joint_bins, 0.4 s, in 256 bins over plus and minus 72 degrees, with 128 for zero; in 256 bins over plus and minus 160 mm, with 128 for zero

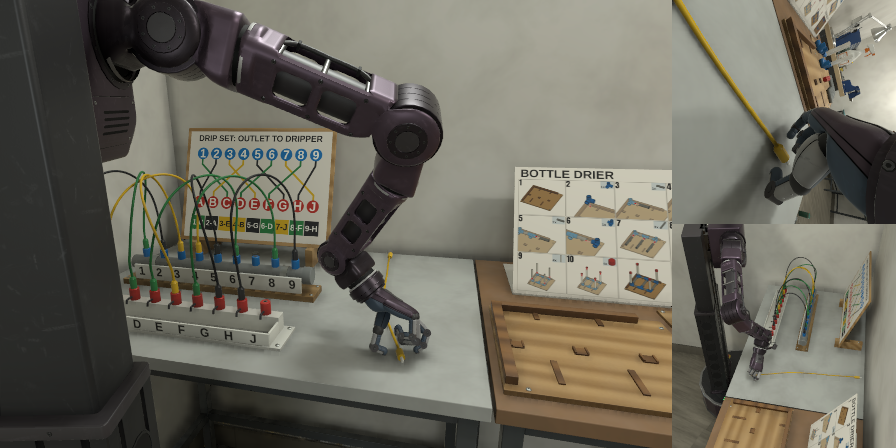R joints -4 74 -60 102 30 -80 132, 136 -466 5, -40 -2 -91, 4 -100 0, 28, tips 13 11 91, 13 67 91, 6 37 62, -8 34 55, -18 33 50. Torso joints 792. Base. Camera -514 -352 420, 96 -1 -27, -1 -100 -1

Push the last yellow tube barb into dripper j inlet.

128 130 128 131 129 127 129 85 128 130 128 128 126 128 128 128 128 128 128 128 128 128 128 128 128 128 128
